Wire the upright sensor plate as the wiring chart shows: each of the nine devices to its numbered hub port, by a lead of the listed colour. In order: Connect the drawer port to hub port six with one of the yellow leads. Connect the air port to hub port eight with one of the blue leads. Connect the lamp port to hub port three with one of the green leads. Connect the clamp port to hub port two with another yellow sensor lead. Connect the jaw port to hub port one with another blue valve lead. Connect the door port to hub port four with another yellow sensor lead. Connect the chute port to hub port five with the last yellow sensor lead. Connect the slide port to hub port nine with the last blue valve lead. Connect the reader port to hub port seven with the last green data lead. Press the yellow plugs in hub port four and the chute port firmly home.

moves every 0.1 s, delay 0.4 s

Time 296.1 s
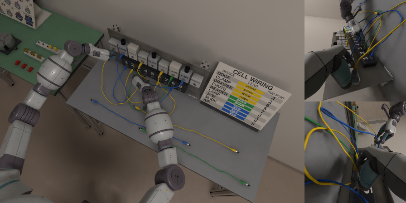C565 R483799430528560575415479548001t524544633i527573636m509556578e518768268 L432766458535562570411500545000t524456633i527427636m509444578e330754345

R503500506 L503499503
R503499507
R503500506 L501500501
hold
R501500501
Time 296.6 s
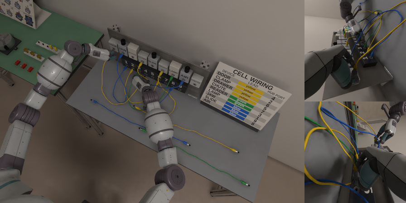C565 R483799431528560575415479548001t524544633i527573636m509556578e517767269 L432766458535562570411500545000t524456633i527427636m509444579e331754346

hold
hold
R501500501 L501500501
R502500502 L502500502
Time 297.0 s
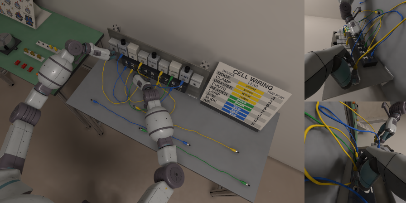C565 R484799433528560575415479548001t524544633i527573636m509556578e516766271 L433766459535562570411500545000t524456633i527427636m509444579e331754346

R502500503 L502500503
R501500503 L502500503
R500501502 L501500502
R501501502 L501500501
L501501501t501495498i501504498
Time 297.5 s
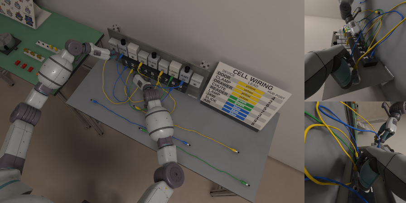C565 R485799433528560575415479548001t524544633i527573636m509556578e516766271 L433766459535562570411500545000t524456633i527427636m509444579e332754346

Rt501507497i501492496 Lt501496499i501504499
Rt501509496i501490495m500500501 Lt500502503i500500503m500502514
Rt502510496i502489495 Lt499499503i499502503
Rt501511495i502488494 Lt499498502
